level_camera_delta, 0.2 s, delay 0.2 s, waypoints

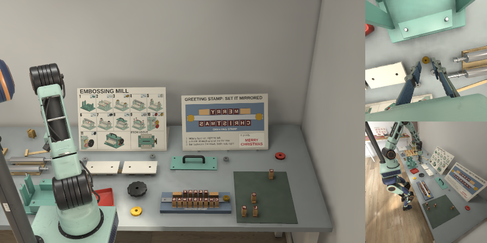R -563 1160 1339, 0 100 0, -100 0 0, 34. Base. Camera 2015, -2 58 82, 100 4 0

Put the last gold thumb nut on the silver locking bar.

R502526500500501499501 B500500500
